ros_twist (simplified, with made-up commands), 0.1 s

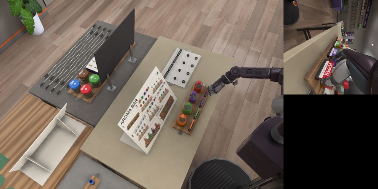R 493 -190 45, 62 32 -72, -43 90 3, 37, tips 12 6 105, 13 73 106, 5 38 52, -9 36 47, -18 36 42. Base. Camera 82 537 1201, 48 -27 -83, -59 -80 -8

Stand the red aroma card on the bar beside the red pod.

twist: {linear: {x: 0.000, y: 0.000, z: 0.000}, angular: {x: 0.00, y: 0.00, z: 0.00}}
gripper: {position: 0.022}
thumb: {thumb_x: 0.010, thumb_y: -0.003, thumb_z: -0.010}
index: {index_x: 0.000, index_y: 0.000, index_z: 0.000}
middle: {middle_x: 0.000, middle_y: 0.000, middle_z: 0.000}
ring: {ring_x: 0.000, ring_y: 0.000, ring_z: 0.000}
little: {little_x: 0.000, little_y: 0.000, little_z: 0.000}
cmd_vel: {linear: {x: 0.000, y: 0.000}, angular: {z: 0.00}}
